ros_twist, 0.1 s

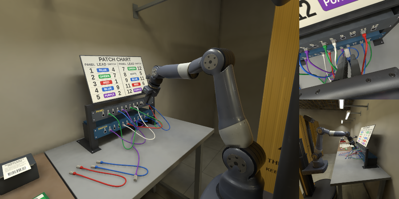R 629 -81 1070, 53 -1 -85, 0 -100 1, 10. Base. Camera -25 585 1298, 66 -71 -22, -74 -68 -3

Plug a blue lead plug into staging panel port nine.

twist: {linear: {x: 0.069, y: 0.011, z: -0.072}, angular: {x: 0.00, y: -0.03, z: 0.14}}
gripper: {position: 0.000}
cmd_vel: {linear: {x: 0.000, y: 0.000}, angular: {z: 0.00}}
